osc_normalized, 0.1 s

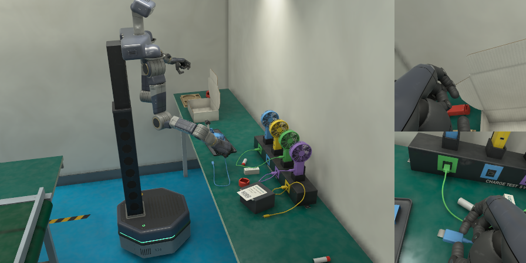R 401 -449 56, 12 39 -91, 96 -30 0, 5, tips 18 32 106, 18 60 108, 6 45 62, -10 41 57, -22 41 51. L 351 349 305, 44 -16 -88, -87 -34 -36, 17, tips 17 -25 106, 17 -70 108, 6 -44 74, -10 -41 66, -21 -39 60. Base. Camera -84 -2174 1051, 17 89 -43, 98 -21 -4

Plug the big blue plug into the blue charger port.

[0.015, -0.030, 0.012, 0.000, 0.001, -0.079, 1.00, 0.000, 0.000, 0.000, 0.000, 0.000, 0.000, 0.000, 0.000, 0.000, 0.000, 0.000, 0.000, 0.000, 0.000, 0.000, 0.000, 0.000, 0.000, 0.000, 0.000, 0.000, 0.65, 0.000, 0.000, 0.000, 0.000, 0.000, 0.000, 0.000, 0.000, 0.000, 0.000, 0.000, 0.000, 0.000, 0.000, 0.000, 0.000, 0.000, 0.000]
